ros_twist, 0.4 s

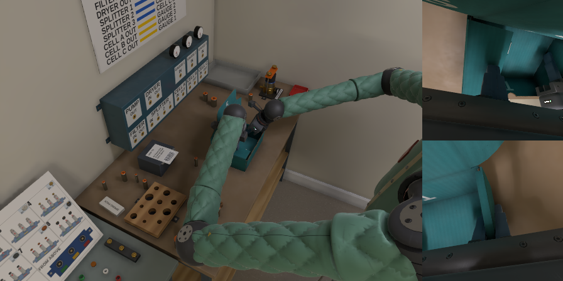R 743 -344 23, 55 8 -83, 15 -99 0, 9. L 696 -178 84, 4 -23 -97, 14 -96 23, 0. Camera 232 676 1034, 41 -60 -69, -81 -58 1

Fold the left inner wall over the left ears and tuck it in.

right_twist: {linear: {x: -0.001, y: 0.000, z: 0.001}, angular: {x: 0.00, y: 0.00, z: 0.00}}
right_gripper: {position: 0.007}
left_twist: {linear: {x: -0.142, y: -0.013, z: 0.045}, angular: {x: 0.09, y: 0.01, z: 0.00}}
left_gripper: {position: 0.001}
